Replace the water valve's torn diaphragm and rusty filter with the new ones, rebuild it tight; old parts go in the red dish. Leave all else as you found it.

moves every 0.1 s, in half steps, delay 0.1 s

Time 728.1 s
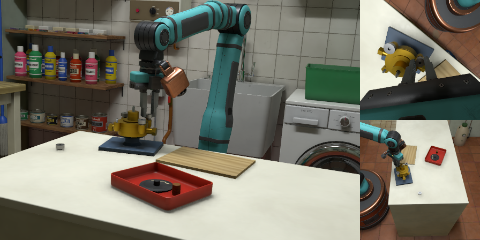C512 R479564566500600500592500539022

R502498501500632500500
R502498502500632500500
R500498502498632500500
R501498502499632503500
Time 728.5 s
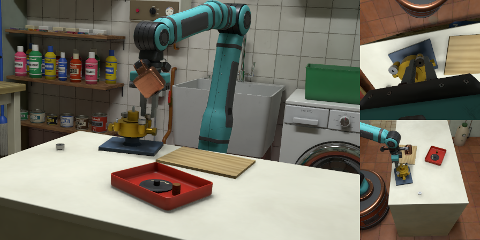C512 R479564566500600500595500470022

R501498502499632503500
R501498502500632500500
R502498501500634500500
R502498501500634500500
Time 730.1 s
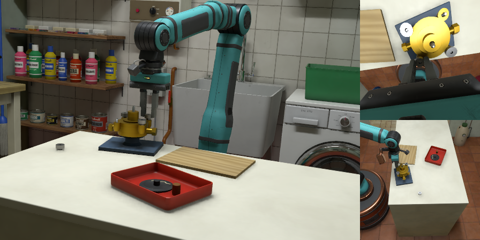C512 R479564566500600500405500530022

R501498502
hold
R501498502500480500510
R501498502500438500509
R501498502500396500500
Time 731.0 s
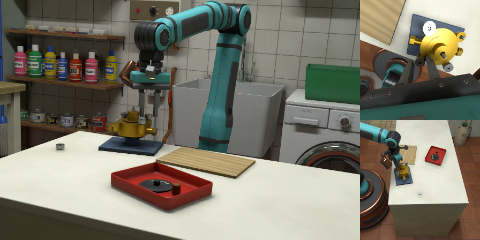C512 R479564566500600500407500463031

R501498503500368500500
R501498501500368500500
R501498502500366500500
R501498502498366501500
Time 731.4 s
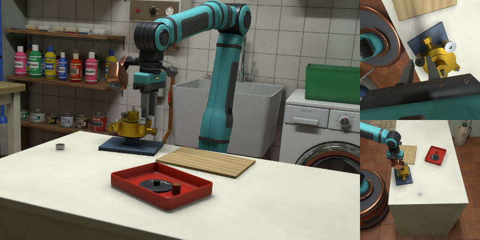C512 R479564566500600501464501407031

R500498502498368500500
R502498502498368500500
R502498500500368500500
R502498501500368500500
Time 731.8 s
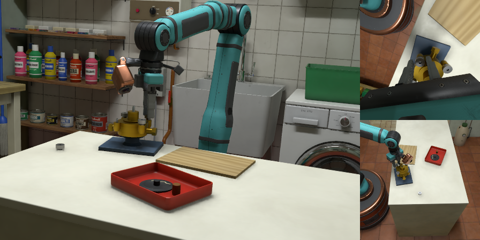C512 R479564566500600500534500406031

R502498501500368500500
R500498503499368498500
R499498503499368498500
R501498502500368500500
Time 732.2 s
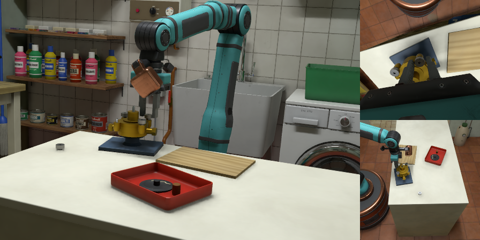C512 R479564566499600500592501460031

R500498500500368500500
R502498500500368500500
R499498502500368500500
R501498503500368500500
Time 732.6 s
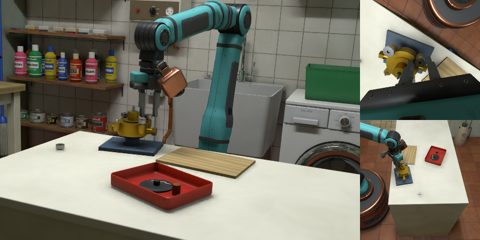C512 R479564566500600500587500549031

R500498503500368500500
R501498502502368499500
R501498502502368499500
R502498501500368500500
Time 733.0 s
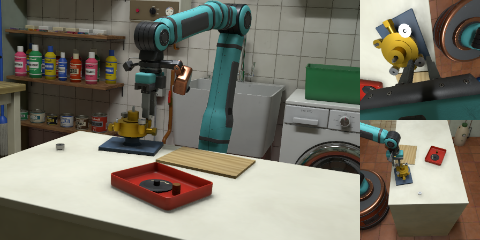C512 R479564566500600499534501594031

R502498500500368500500
R502498500500370500500
R500498500500404500500
R501498503500448500500
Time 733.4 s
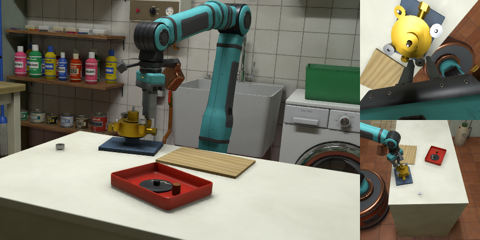C512 R479564566501600500446500584031

hold
hold
hold
R500498500500546500470
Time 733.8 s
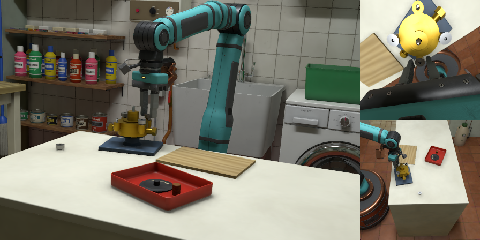C512 R479564566501600500428500570031

R500498500500590500500
R501498501500626500500
R502498501500632500500
R502498501500634500500
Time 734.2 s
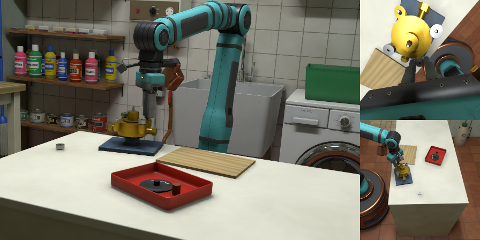C512 R479564566501600500464500593022

R500498502500632500500
R500498502500632500500
R500498502500632500500
R501498502502632499500
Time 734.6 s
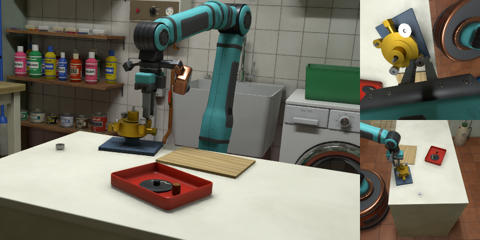C512 R479564566501600499543500590022

R501498502503632500500
R502498501502632501500
R502498501500632500500
R501498503500634500500
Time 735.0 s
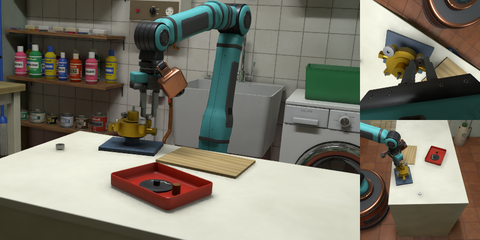C512 R479564566500600500592500540022

R502498502500634500500
R500498502500632500500
R501498502500632500500
R501498502500632500500
